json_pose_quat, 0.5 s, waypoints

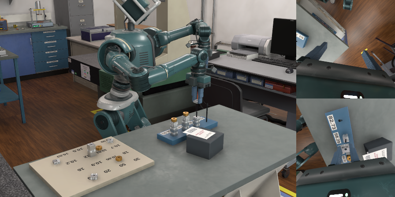R 459 -198 157, -1 0 -100, 91 -42 -1, 23. L 381 169 210, 0 0 -100, 0 100 0, 110. Base. Camera 879 -1665 678, -39 86 -32, 91 41 -1
{"right": {"position": [0.459, -0.198, 0.157], "rotation": [0.004, -0.841, -0.541, 0.002], "gripper": 0.023}, "left": {"position": [0.381, 0.169, 0.210], "rotation": [0.000, -0.001, 1.000, 0.000], "gripper": 0.110}, "base": [0.000, 0.000, 0.000]}

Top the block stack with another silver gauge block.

{"right": {"position": [0.460, -0.197, 0.138], "rotation": [0.004, -0.842, -0.540, 0.002], "gripper": 0.020}}
